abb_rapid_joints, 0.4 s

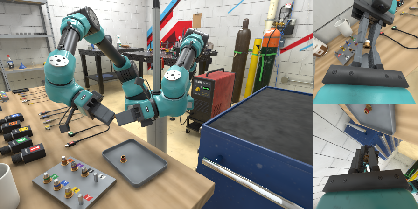R joints 12 40 77 52 56 -160, 727 -284 1000, 40 79 -46, -72 -4 -69, 18. L joints -23 66 56 72 51 40, 730 -247 993, 9 -97 -23, -87 3 -49, 19. Camera 1264 -222 1250, -92 16 -37, 17 99 0
T_ROB_R: MoveAbsJ [12.4,40.2,76.6,52.3,56.5,-159.5], vmax, fine, tool0;
T_ROB_R: g_MoveTo 17.7;
T_ROB_L: MoveAbsJ [-22.7,66.1,56.5,71.9,50.5,40.5], vmax, fine, tool0;
T_ROB_L: g_MoveTo 18.7;

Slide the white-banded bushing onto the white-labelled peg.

T_ROB_R: g_MoveTo 0.0;
T_ROB_L: g_MoveTo 0.0;
